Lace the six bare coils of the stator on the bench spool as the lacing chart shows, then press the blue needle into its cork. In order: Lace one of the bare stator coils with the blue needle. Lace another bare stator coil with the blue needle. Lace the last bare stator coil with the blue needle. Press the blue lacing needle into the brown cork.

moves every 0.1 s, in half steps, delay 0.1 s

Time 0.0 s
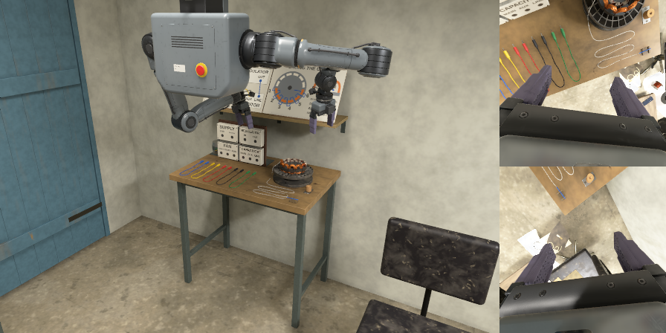C522 R578615654503598522580485557094e602535572 L496635732523597506550494414094e429609665

hold
L501500502500502500500
L508496502504508500500
L518488504510516501500
L529482507516528505500
L542476511523542506500
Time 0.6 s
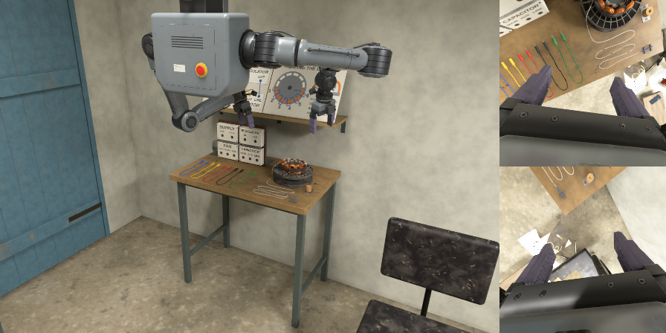C522 R578615654503598522580485557094e602535572 L499633733522597510538501408094e430608667

L556468511529552507500
L567460507534562509500
L579454503541574512500
L588450496544582515500
L597448486547588516500
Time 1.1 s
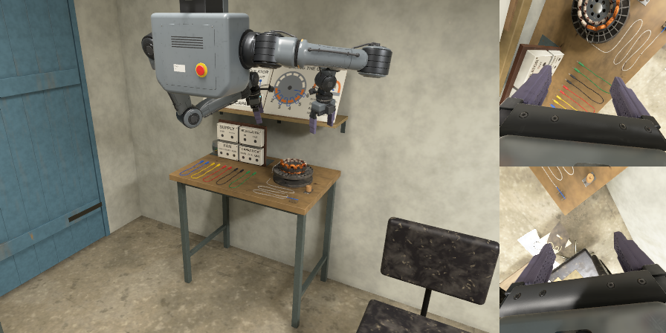C522 R578615654503598522580485557094e602535572 L517623735524593527482532407094e433605673

L603448472552596517500
L604450458557602522500
L601458443557606526500e522478532
L594468429559608530500e522474533
L583480414561614533500e523472535
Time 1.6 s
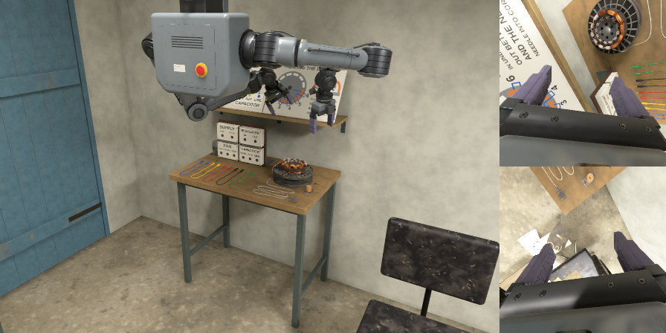C522 R578615654503598522580485557094e602535572 L544610724540581543415550485094e439599682

L569496408560612536500e522470536
L556514406560614536500e517462545
L537538408557616535500e510452556
L507564419550612539500e504448562
L474584444538596541500e496446561
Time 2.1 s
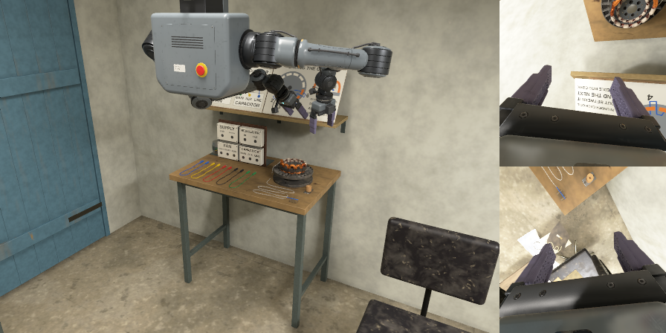C522 R578615654503598522580485557094e602535572 L559616697558575531461492592094e444586699

L448590471525578539500e489448556
L429590495516566539500e485448553
L415584511513554541500e487450548
L409572521507544539500e488452541
L410560528504536537500e488456533
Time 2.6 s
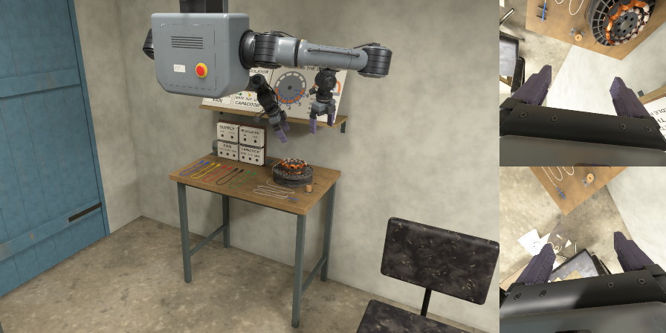C522 R578615654503598522580485557094e602535572 L542638695544589516522473594094e442574711

L418548533504526532500e489464526
L429534529503518526500e493470520
L446522522499512519500e494478514
L466514514499508512500e498486508
L485506506499504507500
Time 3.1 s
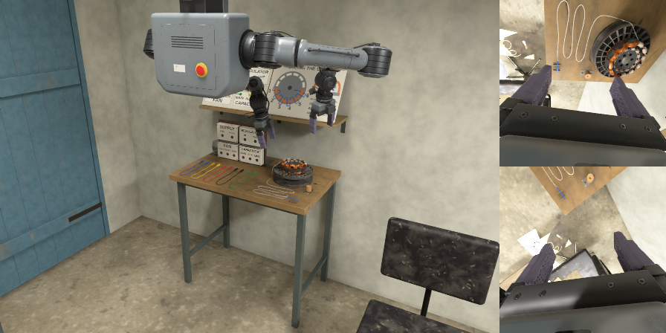C522 R578615654503598522580485557094e602535572 L522648703523597510547479586094e438564718

hold
L500500500500500500500
hold
L500500500
B504497500
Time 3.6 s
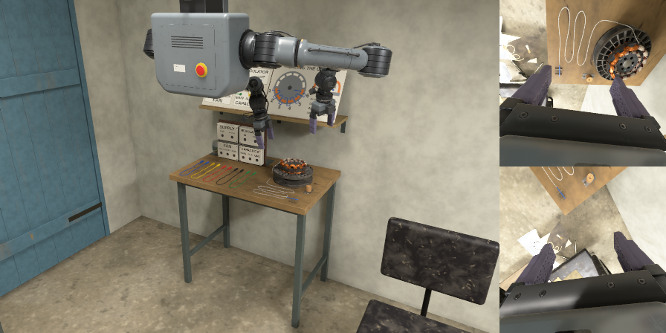C522 R578615654503598522580485557094e602535572 L522648703522597510548480585094e438564718

B514489500
B526479500
B536472500
B540469500
B538470499
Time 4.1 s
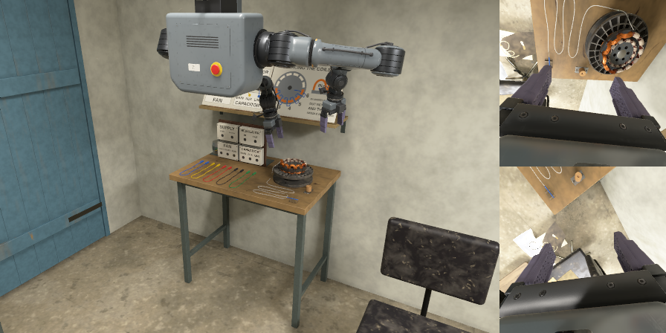C522 R593615660503598522580485557094e614535577 L537648709522597510548480585094e450564723

B531475499
B520484500
B508494500
hold
hold
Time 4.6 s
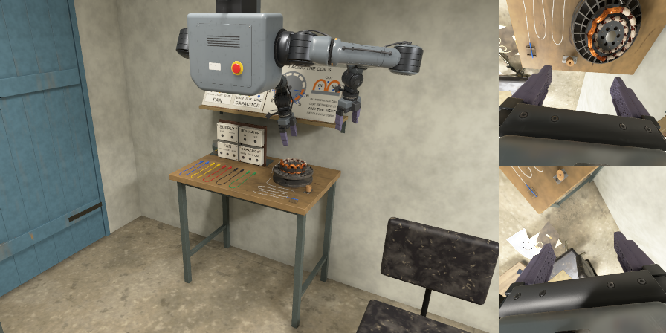C522 R608615665503598522581485557094e631535583 L551648715522597510548480585094e468564730

hold
hold
hold
E500497
E498481
E496458
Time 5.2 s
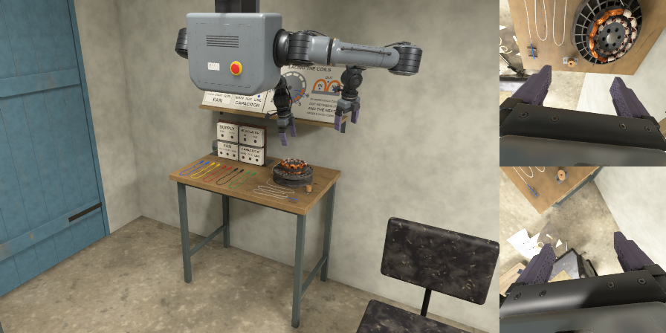C522 R607615665503598522581485557094e630535583 L551648714522597510548480585094e467564730

E495442
E495445
hold
hold
hold
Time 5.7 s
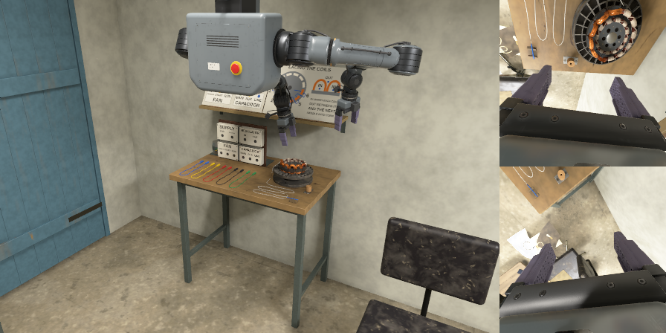C522 R607615665503598522581485557094e630535583 L551648714522597510548480585094e467564730

hold
hold
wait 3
R498502501501504502500
R498504504502510503500
R497504506502516503500
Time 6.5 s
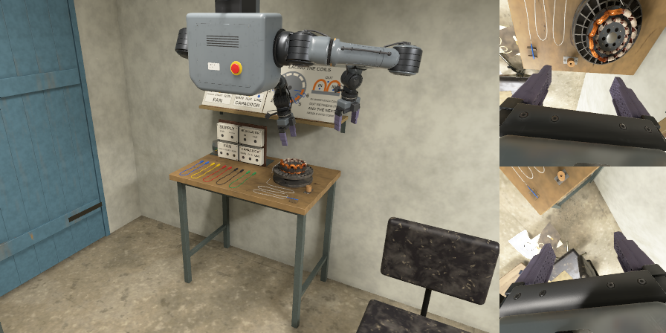C522 R607615665503597522582485555094e630535583 L551648714522597510548480585094e467564730

R495506507503522505500
R494510510503530510500
R491514512505538513500
R490514515506544515500
R491516517507550517500
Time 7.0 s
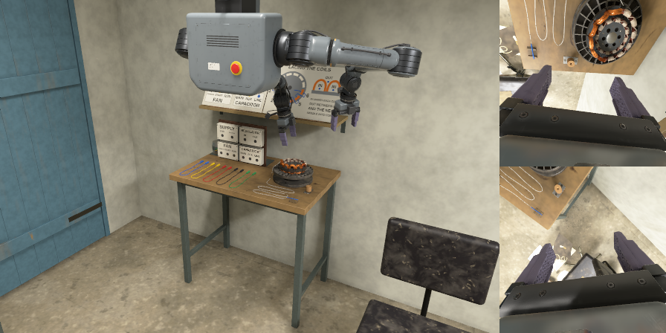C522 R605618669501597526597493525094e630537584 L551648714522597510548480585094e467564730

R489518518506556519500
R488518519505560520500
R488518519506564522500
R489520520508566526500
R489522520506568527500
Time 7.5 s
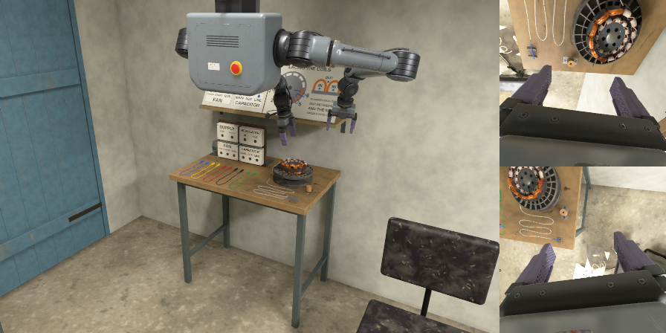C522 R602623673498595531596511473094e630540585 L551648714522597510548480585094e467564730

R488522519506570527500
R488522519505572529500
R491522517505572529500
R491520517505570529500
R490520515503568530500
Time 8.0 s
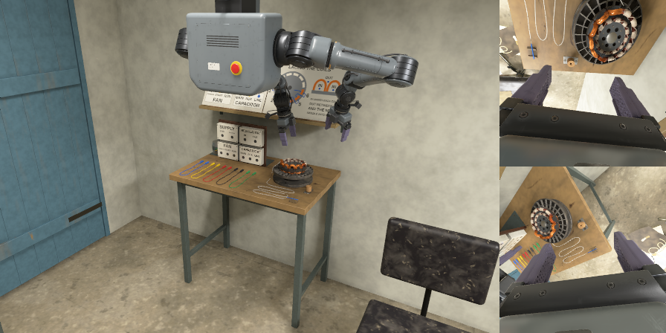C522 R599630679496592539544537418094e629545585 L551648714522597510548480585094e467564730

R492520514502564529500
R493518511502560529500
R494516510504558528500
R494516510502552524500
R495514507501546522500
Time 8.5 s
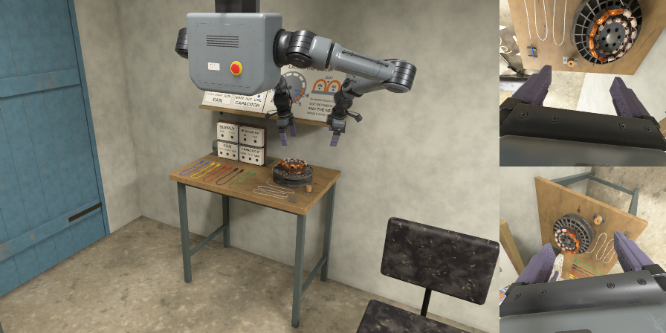C522 R597635682495590544487543411094e628549585 L551648714522597510548480585094e467564730

R495512507502540520500
R499510505502532515500
R498508504502526512500e500500500
R499504503501520509500
R501502502500512504500
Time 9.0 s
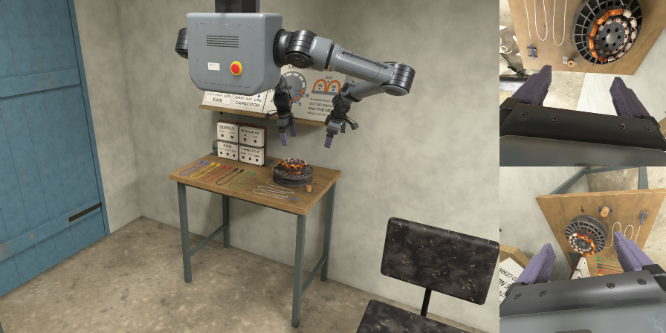C522 R596638684496588546451539422094e628551586 L551648714522597510548480585094e467564730

hold
R499502498501500502500
hold
hold
hold
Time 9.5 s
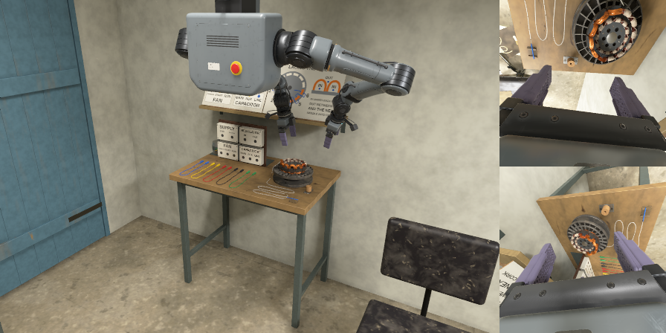C522 R596638684496588547449539423094e628551585 L551648714522597510548480585094e467564730

R500506500 L500506500
R500518500e499518503 L500518500e500518500
R500534500e501534502 L500534500e500536500
R500546500e501544502 L499546498e500546500
R500552500e498548501 L500554500e499548498
R500548500e498548501 L500550500e499546498
